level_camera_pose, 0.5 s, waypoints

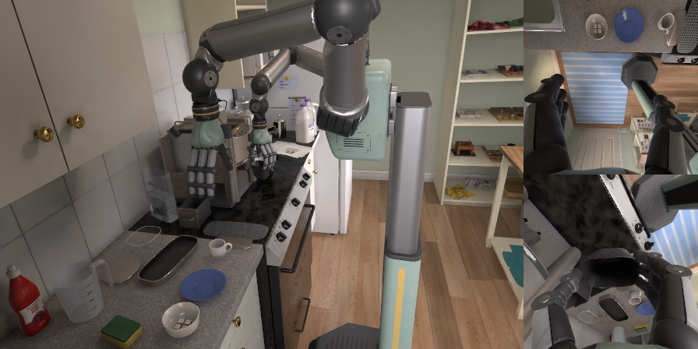R -52 550 1363, -5 100 -4, 68 1 -73, 83, tips 0 -53 145, 23 41 147, 0 48 146, -23 44 147. L -139 342 774, 0 100 0, 34 0 94, 126, tips 0 76 145, 23 -74 147, 0 -74 147, -23 -74 147. Base. Camera 790, -3 41 91, 100 9 0
R487638591495600496568501427083t500500500i500500500m500500500r500500500 L465586444500600500534500594126t500500500i500500500m500500500r500500500 B500500500

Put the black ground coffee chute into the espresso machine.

R490602612494600499528500404068t500513500i500495500m500491500r500493500 L465586443500600500534500594126
